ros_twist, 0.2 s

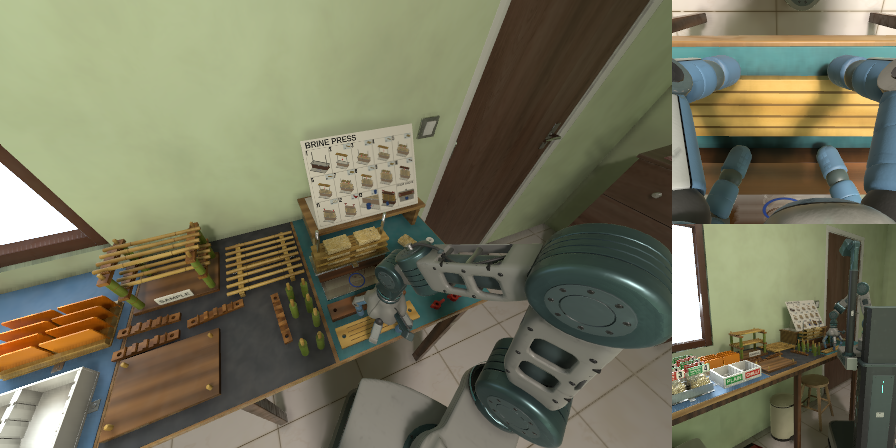R 314 195 30, 0 0 -100, -1 100 0, 95, tips 0 -57 158, 58 0 157, 0 57 157, -57 0 157. Base. Head 25 45. Camera 14 197 704, 64 30 -71, 42 -91 0

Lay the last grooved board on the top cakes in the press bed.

twist: {linear: {x: 0.000, y: 0.002, z: -0.040}, angular: {x: 0.00, y: 0.00, z: 0.00}}
gripper: {position: 0.096}
thumb: {thumb_x: 0.000, thumb_y: 0.000, thumb_z: 0.000}
index: {index_x: 0.000, index_y: 0.000, index_z: 0.000}
middle: {middle_x: 0.000, middle_y: 0.000, middle_z: 0.000}
ring: {ring_x: 0.000, ring_y: 0.000, ring_z: 0.000}
cmd_vel: {linear: {x: 0.000, y: 0.000}, angular: {z: 0.00}}
head: {pan: 0.00, tilt: 0.00}
